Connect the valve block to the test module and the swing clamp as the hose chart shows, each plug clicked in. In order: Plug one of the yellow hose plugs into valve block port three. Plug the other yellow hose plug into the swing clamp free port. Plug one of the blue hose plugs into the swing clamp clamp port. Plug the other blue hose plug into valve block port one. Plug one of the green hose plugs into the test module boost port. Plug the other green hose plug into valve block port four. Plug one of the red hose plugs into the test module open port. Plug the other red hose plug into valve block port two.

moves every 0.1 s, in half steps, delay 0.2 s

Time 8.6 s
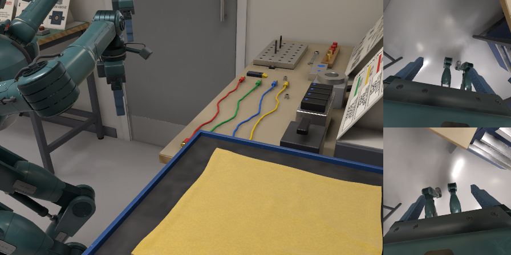C529 R448609480501600500518499402110e433565408 L443587570499600500518500402110e380545610

hold
B501501499
B504504496
B508508491
B511512487
B515515482
B519519478
B523522475
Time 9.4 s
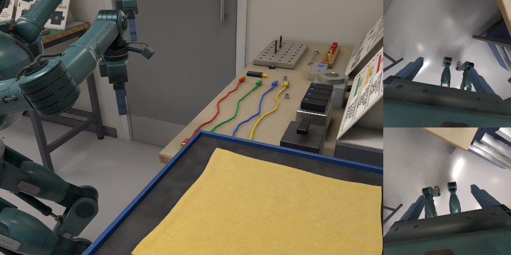C529 R450609481501600500516500401110e433565409 L447587571499600500516500401110e385545612

B526526471
B528528468
B531530465
B533532463
B535534460
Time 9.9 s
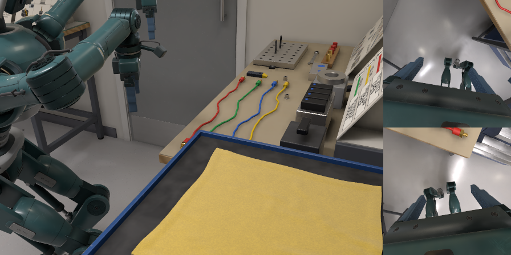C529 R459609485501600500505499400110e435565417 L467587575499600500504500400110e412545624

B536535459
B538537457
B538537457
B539538456
B539537457
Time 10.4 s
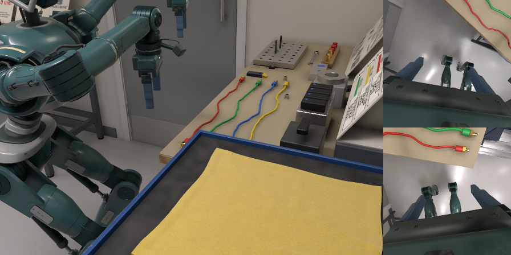C529 R471609489501600499491500400110e438565424 L491587577499600500491500400110e441545632

B539537456
B538537457
B536535460
B534533461
B532531464
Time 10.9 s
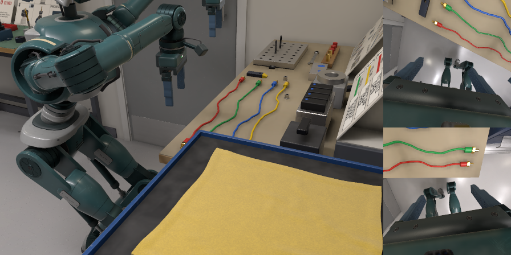C529 R487609492501600499474500404110e443565434 L522588575499600500473500404110e486545638

B529529466
B527527469
B524524473
B521521477
B517517481
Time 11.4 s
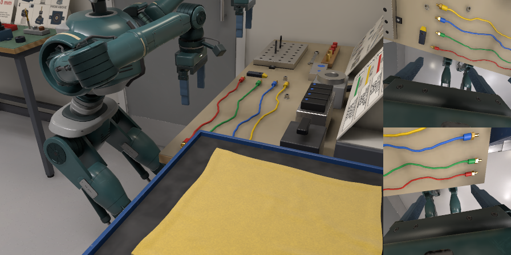C529 R499609492500600499462499408110e448565440 L544587570500600500461500408110e515545637

B513513484
B510510488
B506506493
hold
hold
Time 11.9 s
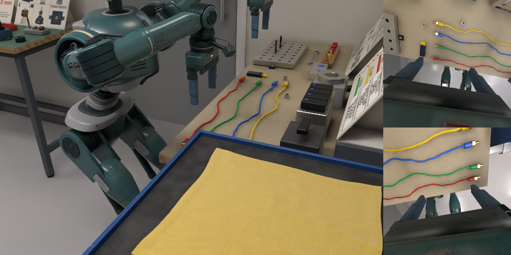C529 R505609491500600499456499410110e450565442 L555588566499600500456500410110e528545636

hold
hold
R501500498500502500460 L502502501500498500460
R503502495500506500460 L503504499500494500460
R507504490499514497460 L507510499499486497460
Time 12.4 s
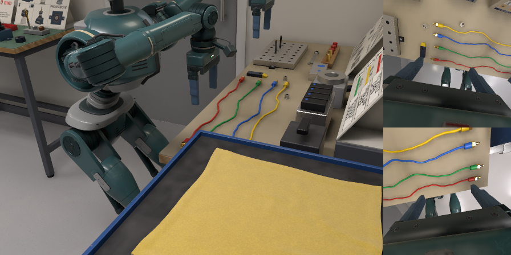C529 R505609491500600499456499410110e450565442 L555588566500600500456500410110e528545636

R513508484497522496460 L513518500497478496460
R516508479497530496460 L518524500498470495460
R518510475497534496460 L521526500498466495460
R518510474496536495462 L519526499498464495460
R519510472496536495500 L521526500498464495467e499498497
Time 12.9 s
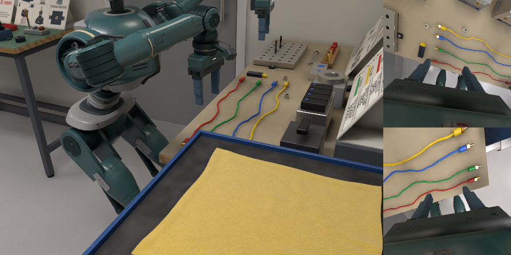C529 R507610487503600497440500420065e449566441 L558592566503600500473500404068e529546636

R518510474496536495500 L521526500499464493500
R518510474496536495500 L521526500499464493500
R518510474495536497500 L521528502501464494500
R517510473495536497500 L521528502501464494500
R517510473493536496500 L520528501501464494500
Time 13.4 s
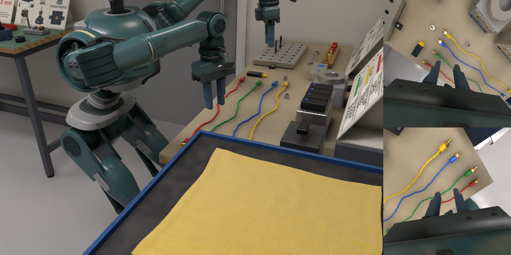C529 R512613480505600493416500445031e449567441 L564599566508600501507500400031e529546635

R517510473493536496500e506492506 L518526500501464494500
R517510473494536499500 L521528502501464494500e513512489
R517510473494534499500 L521528502503464495500e514514487
R518510474494534499500 L521526502503464495500e510510485
R517510473494536499500 L520526501503464495500e513512484
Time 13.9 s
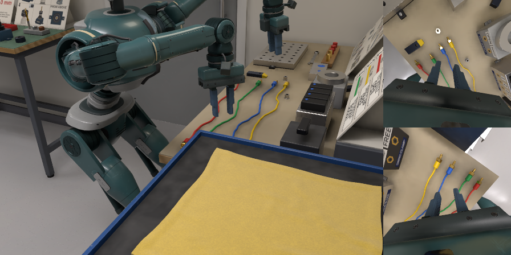C529 R517616472503599486403499476031e452566443 L569606566513599506540500408031e531548632

R517510473494538499500 L520528501503464495500e516520486
R517510473494536499500 L520528501503464495500
R517510473494534499500 L519526503505464496500
R514510473494536499500 L519526503505464496500e513514480
R516510474495536502500 L519526503505464496500e517524482
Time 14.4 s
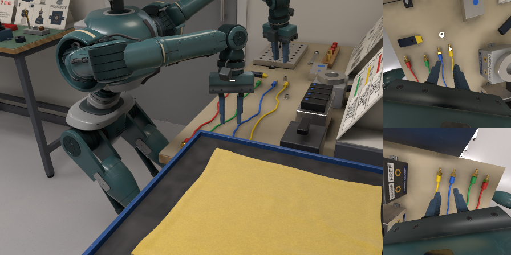C529 R521619465498598480400500509031e456566445 L574614567514598513568500427031e535551627

R516510474495534502500 L517526502505466496500
R514508478495532502500 L515524501505468496500
R509506482496524500500 L512518502504476497500
R506504489497516501500 L508512502503484499500
R503502495 L504506502
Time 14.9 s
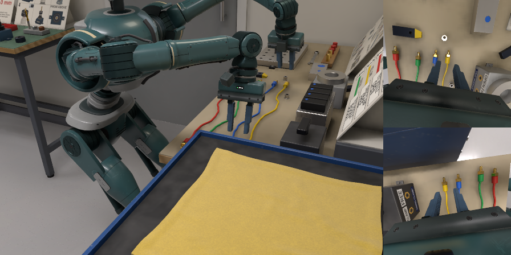C529 R525621459490597477408500540031e460567448 L579620567512597522587500451031e538556622

L500502500500498500500
hold
hold
R502520501498500499500 L500522500
R502542501 L500544500
R504560502 L501562498500502500500
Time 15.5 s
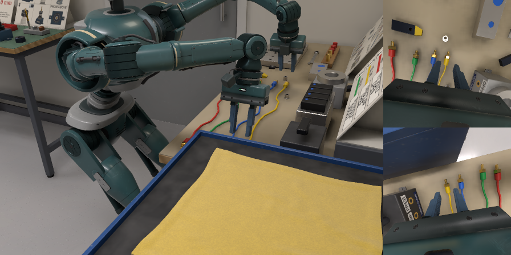C529 R526622458489597477410500544031e461568448 L580622567511597523590500456031e539557621

R502564501 L501566498e515540501
R502550501 L500554500e512536502
R500532500 L499534502
R500514500 L500514500
hold
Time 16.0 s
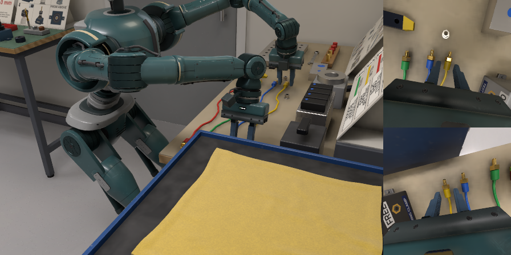C529 R526636458489596476410500544031e463574447 L580637567511597523589500455031e542564621

R500502500500502500500
hold
hold
R500502500500500500469 L500502500500500500469
hold
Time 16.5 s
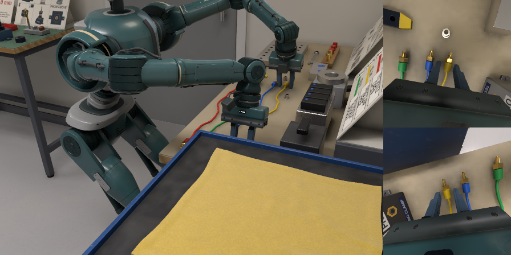C529 R526637458489596476411500545031e463574447 L579638567511597523589500455031e542565621

hold
hold
hold
L503502499
hold
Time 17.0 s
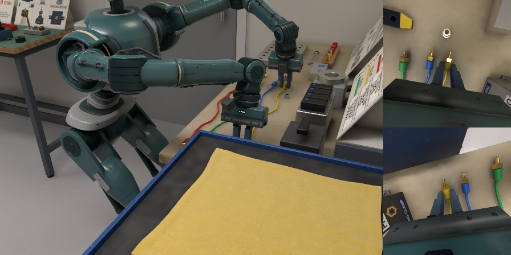C529 R526637458488597476411500545016e463574447 L579638567511597523589500455016e542565621

hold
R504482502500494500500 L501482498500504500500
R505460503500488500500 L499460493500510500500
R505436507500480500500 L493438483500520500500
R505430507500474500500 L490430472500528500500
R507444504500468500500 L487444457500532500500
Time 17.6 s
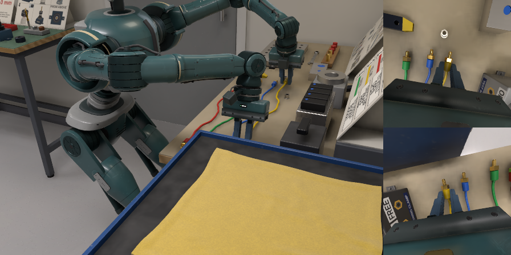C529 R527629459490597476407500537016e462571447 L579630566513597522586500448016e541562621

R507470499500464500500 L482470448500534500500
R508490497500462500500 L480490440500536500500e498488465
R508498497500462500500 L478496434500538500500
R506500497500462500500 L476498433500538500500
R506500497500464500500e488496493 L478502434500538500500
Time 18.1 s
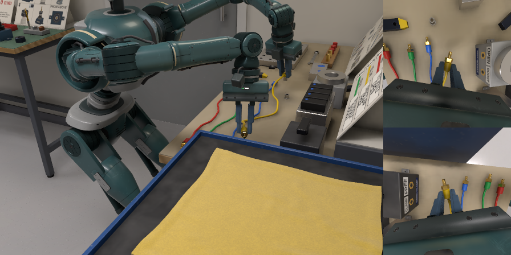C529 R529621459499596474400500505016e460568447 L574622551519597517565500424016e540558613

R506500497500464500500 L478502434498538499500
R506500497500462500500 L477500436498536499500
R508500497500462500500 L477498436500536500500
R508500497500462500500 L478500434500538500500e494498456
R506500497500462500500 L476500433500538500500
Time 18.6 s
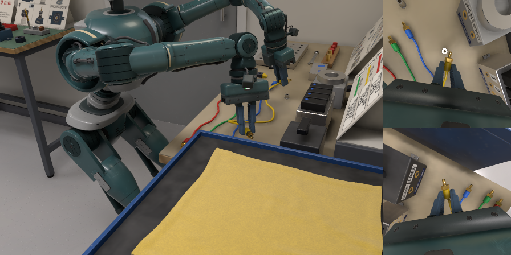C529 R531621458508596475404500471016e457568445 L568622534524597509535500406016e539559603

R506500497500464500500 L475500435500538500500
R507500499501462498500 L476500433497538501500
R507500499501462498500 L478500434497538501500
R506500497500464500500 L478500434500538500500
R506500497500464500500 L475500435501536498500
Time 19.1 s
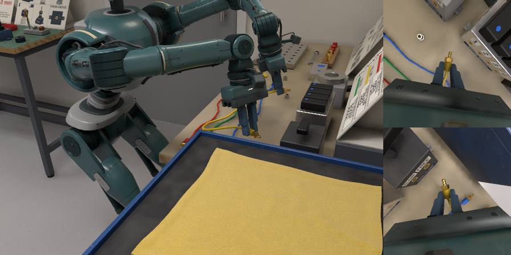C529 R532621457517596479420501439016e454569443 L562622517525597500500500400016e538560592

R506502497500462500500 L477502436500536500500e486506454
R508504497498464499500 L481504438500536500500
R516514495498468499500 L495514450500532500500
R523524490500472500500 L510524460498528499500
R526530489500478500500 L520528475500522500500
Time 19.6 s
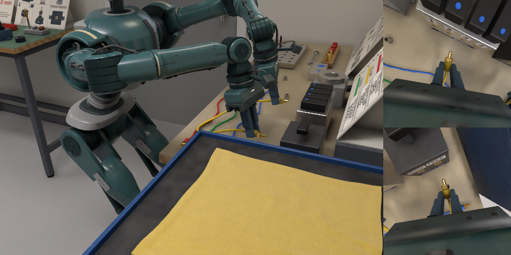C529 R535623456522596485445500417016e452572441 L556624500524597492468500405016e535564580

R523526490500484500500 L520528483500516500500
R514516494500492500500 L513516493498508499500
hold
hold
hold
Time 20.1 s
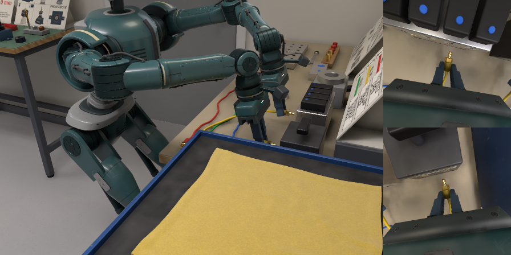C529 R540628454524596488455500410016e455575442 L560629496523597488456500410016e535569577

L500500500502500501500
L503500499
R503498490 L509500500502502501500
R508498481 L516500504
R512500481502498501500 L520500501499502502500
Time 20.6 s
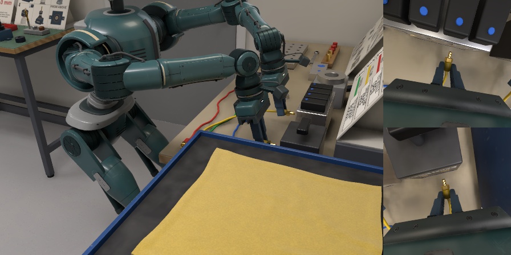C529 R540628453524596488455500411016e455575442 L561629496523597489456500410016e535569577

R515500488 L520500497
R516500491 L517500493
R517500493 L515500492
R518500491 L518502491501500498500
R521500491 L521502491
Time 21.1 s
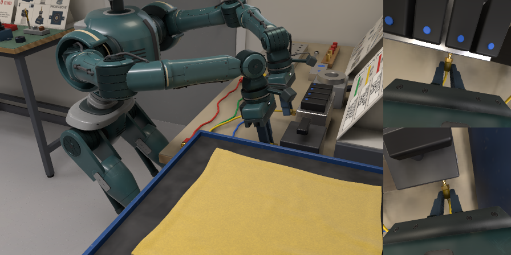C529 R543628450523597489456500410016e457576443 L565629496521597489455500411016e535571576

R522500489498500499500 L522502489
R524500488 L524502488
hold
R515500492 L517502493
hold
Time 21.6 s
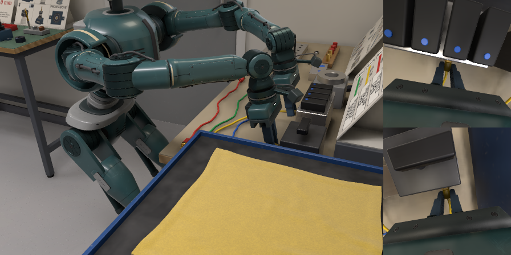C529 R545628449521597489456499410016e461576445 L567628495521597490455501411016e533573571

hold
R509500496 L509502496
R503500499498500495516e489492494 L504502497496500498515
R501500498e491492495 L503502499
hold
hold
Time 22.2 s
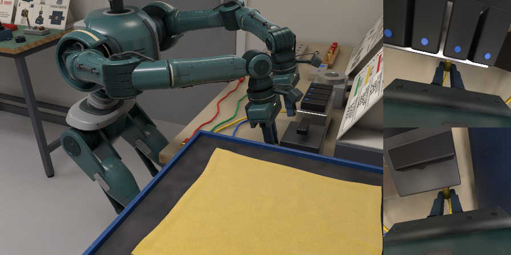C529 R546628449523597489456500410025e459575445 L567628494521597489455500411021e533572573

R500496500500502500500 L500496500
R500482500500506500500 L500482500500494500500
R499466502500514500500 L500466504500486500500
R492462503500522500500 L500462518501478498500e495470509
R486468504500530500500 L503466533501470498500e501466523
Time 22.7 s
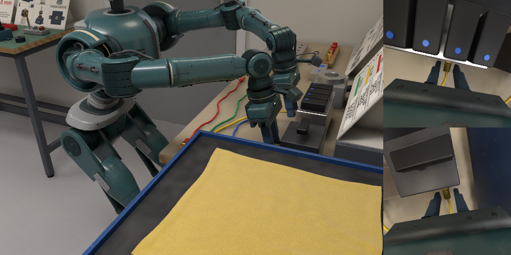C529 R546625449523597488453500412032e459573445 L568626494522597490458500409031e533571573

R480484508500534500500 L502480551500466500500e513472541
R477496510500536500500 L504494561500464500500e518478548
R475502509500536500500 L504502565500464500500
R475502509500536500500 L501502566500464500500
R473502508500536500500 L501500566500464500500
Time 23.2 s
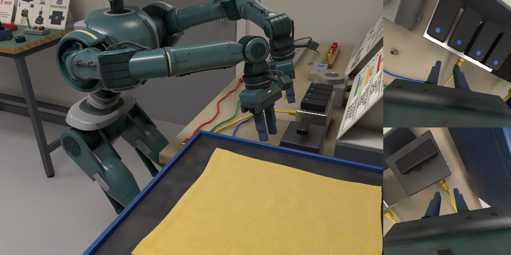C529 R541620451518597482429500429032e458570445 L568621506525597497485500401031e536564583

R475502509500536500500 L502500564500464500500
R475502509502536501500 L502502564500464500500
R474502511502536501500 L502502564500464500500e505484546
R474502511500536500500 L501502566502462501500e502482544
R474502511500536500500 L501500566502462501500
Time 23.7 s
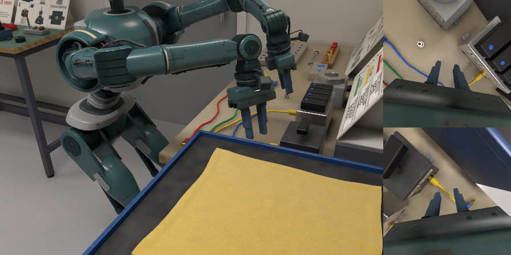C529 R535620453513597477411500453032e456569444 L569621522525597504516500401031e539561594

R474502511502536501500 L501500566500464500500
R474500511501536503500 L501500566500464500500
R474500511499538502500 L499500565500464500500
R474502511500536500500 L500502564502464501500
R474502511500536500500 L502502564502464501500e495492543
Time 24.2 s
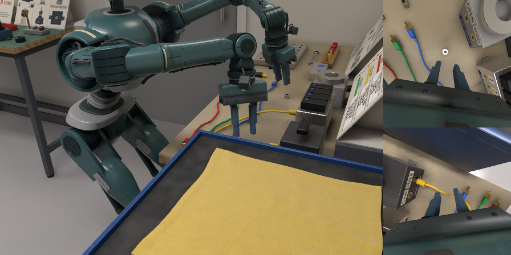C529 R527621456503597474401500489032e456567444 L570621542522597513551500414031e540558609

R474502511500536500500e496492500 L500500564500464500500
R473502513500536500500e496492500 L499500565500464500500
R473500513500536500500e496494500 L499502565500464500500
R476502512500534500500 L500502561502466501500
R478502511502532501500 L501500555502468501500
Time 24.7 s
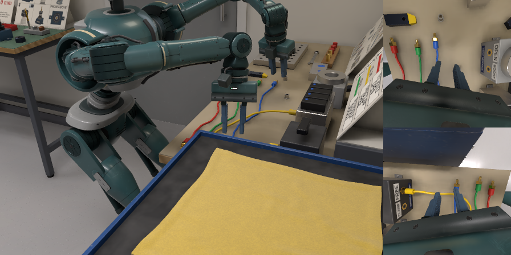C529 R520621459495597474403501523032e454566444 L570621559516597520577500436031e539557621

R483500507502524501500 L500500543500476500500
R488500505500516500500 L500502530500484500500
R494500503500508500500 L500500513
L500500504
hold
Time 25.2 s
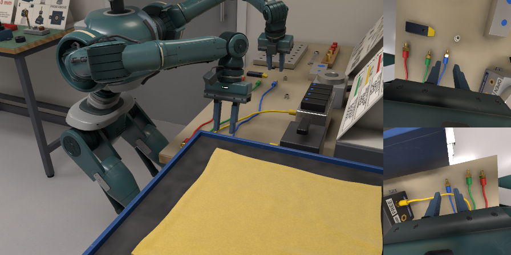C529 R515621462489597477410501544032e453566444 L570622571511597523589500455031e537557628

hold
R493510483499500502493 L500506500
R486522466499502502500 L500514500
R487540468 L498524499
R492552485 L498532499
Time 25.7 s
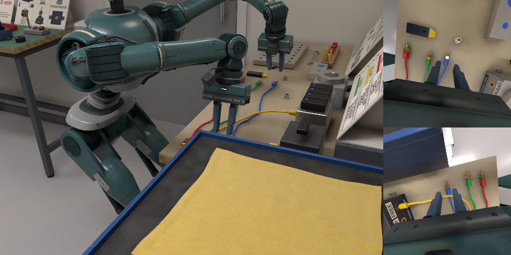C529 R514623458488596477411500545025e452567442 L570623571512597523589500455031e538558629

R498552495 L500538500
R500544500 L500542500e505508496
R503528506 L500538500e505508496
R507518513 L500532500
R510508519 L500524500
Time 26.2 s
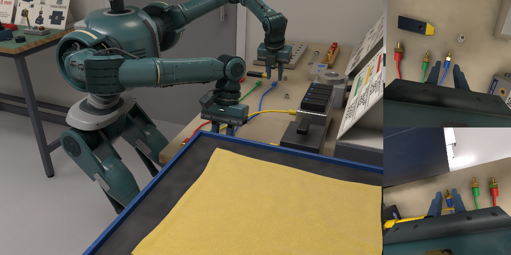C529 R513635456488596477411500545025e451572441 L570632571511596524589501455031e539561628

R510504523 L500518500
R509502521 L500512500
R506506514 L500510500
R503504506 L500506500
hold
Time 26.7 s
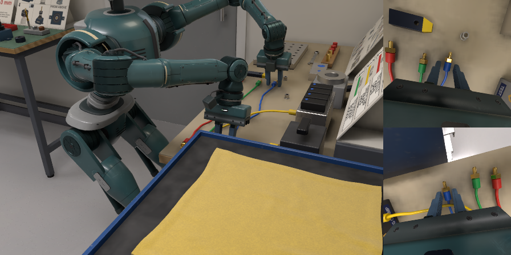C529 R515637461488596476411500545025e455573443 L570637571511597524589501455031e540563627

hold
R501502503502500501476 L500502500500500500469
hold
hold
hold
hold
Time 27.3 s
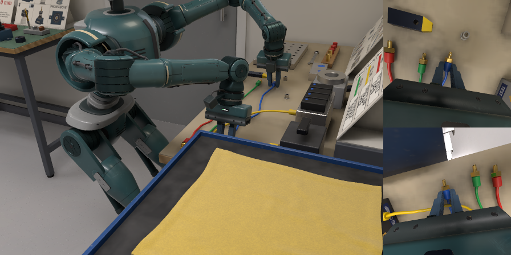C529 R516637462488596477411500545016e456573443 L570637571511597523589500455016e540563627

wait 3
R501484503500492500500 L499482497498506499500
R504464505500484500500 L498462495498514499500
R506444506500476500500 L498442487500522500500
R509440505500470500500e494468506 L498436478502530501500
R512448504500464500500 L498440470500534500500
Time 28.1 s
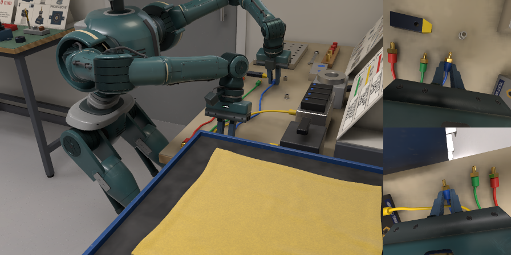C529 R516632462490597476408500538016e455570443 L569632570513597522586500449016e539561628

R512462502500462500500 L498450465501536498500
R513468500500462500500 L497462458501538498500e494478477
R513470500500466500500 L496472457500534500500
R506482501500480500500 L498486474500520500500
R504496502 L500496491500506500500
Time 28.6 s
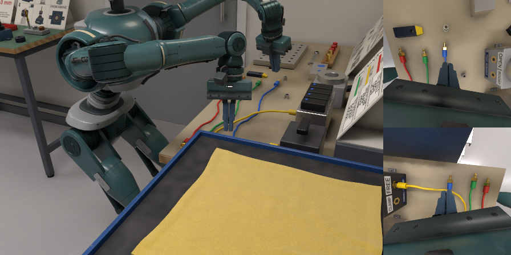C529 R519620463498597474400500506000e454565444 L569619561520596517565500424000e537555624

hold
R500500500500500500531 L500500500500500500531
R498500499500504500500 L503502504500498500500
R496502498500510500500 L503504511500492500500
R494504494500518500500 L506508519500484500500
